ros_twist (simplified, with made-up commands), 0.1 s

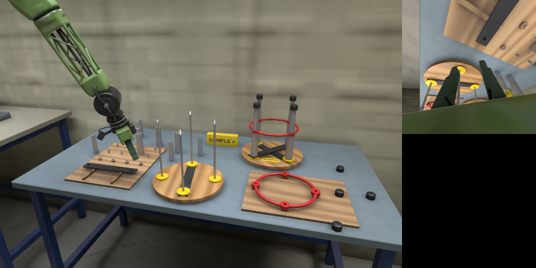R 898 88 104, 28 6 -96, -19 98 0, 44. Base. Camera 917 -925 584, 22 90 -37, 97 -25 -2

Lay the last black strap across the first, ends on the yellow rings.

twist: {linear: {x: -0.066, y: 0.062, z: -0.023}, angular: {x: 0.01, y: 0.23, z: -0.55}}
gripper: {position: 0.044}
cmd_vel: {linear: {x: 0.000, y: 0.000}, angular: {z: 0.00}}
